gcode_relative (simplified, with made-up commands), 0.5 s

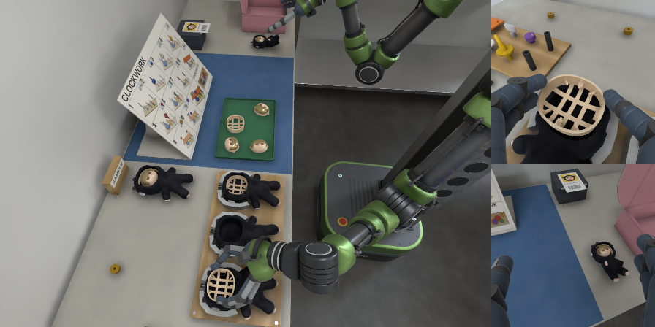R 571 -314 219, 77 -29 -57, -27 -96 13, 126, tips 0 -75 146, 12 74 147, -12 74 147. L 624 590 98, 74 44 -51, 45 -89 -12, 62, tips 0 40 145, 12 -35 146, -12 -43 147. Camera 544 691 775, 9 -53 -84, -99 -14 -1

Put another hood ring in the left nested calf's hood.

T2 G91 G1 X0.2 Y0.1 Z-32.9 A0.0 B0.0 C0.0 S48.7
T2 M100 (thumb) 0.0 5.1 0.9
T2 M100 (index) 0.0 -3.6 0.0
T2 M100 (middle) 0.0 -4.2 1.1
